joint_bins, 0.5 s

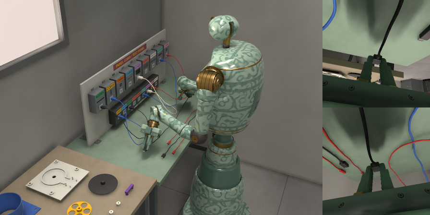R joints 4 5 -14 104 15 -137 140, 362 -325 72, 5 -64 -77, 100 8 0, 17. L joints 2 7 -10 107 18 -137 142, 344 349 71, 1 64 -77, -100 1 -1, 17. Torso joints 422. Base. Camera -448 1750 1290, 38 -77 -51, -89 -45 0

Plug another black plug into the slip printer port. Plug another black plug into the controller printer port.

131 118 136 148 133 101 123 0 131 115 138 148 128 105 117 0 128 128 128 128
